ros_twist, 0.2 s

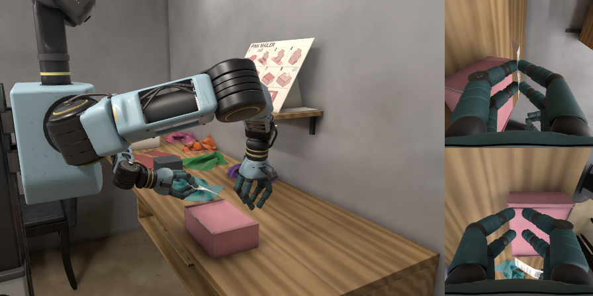R 510 -109 151, 0 14 -99, -100 1 0, 8, tips 18 -12 131, 19 12 131, -19 12 131, -19 -12 131. L 430 131 135, 95 -1 -32, 32 0 95, 0, tips 19 4 131, 19 -7 130, -19 -6 131, -19 6 131. Base. Camera 1 -881 528, 46 86 -24, 88 -47 0

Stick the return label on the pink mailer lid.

right_twist: {linear: {x: 0.000, y: -0.002, z: 0.000}, angular: {x: 0.00, y: 0.00, z: 0.00}}
right_gripper: {position: 0.008}
right_thumb: {thumb_x: 0.000, thumb_y: 0.000, thumb_z: 0.000}
right_index: {index_x: 0.000, index_y: 0.000, index_z: 0.000}
right_middle: {middle_x: 0.000, middle_y: 0.000, middle_z: 0.000}
right_ring: {ring_x: 0.000, ring_y: 0.000, ring_z: 0.000}
left_twist: {linear: {x: -0.003, y: -0.244, z: 0.014}, angular: {x: 0.02, y: 0.12, z: 0.02}}
left_gripper: {position: 0.000}
left_thumb: {thumb_x: 0.000, thumb_y: 0.000, thumb_z: 0.000}
left_index: {index_x: 0.000, index_y: 0.000, index_z: 0.000}
left_middle: {middle_x: 0.000, middle_y: 0.000, middle_z: 0.000}
left_ring: {ring_x: 0.000, ring_y: 0.000, ring_z: 0.000}
cmd_vel: {linear: {x: 0.000, y: 0.000}, angular: {z: 0.00}}
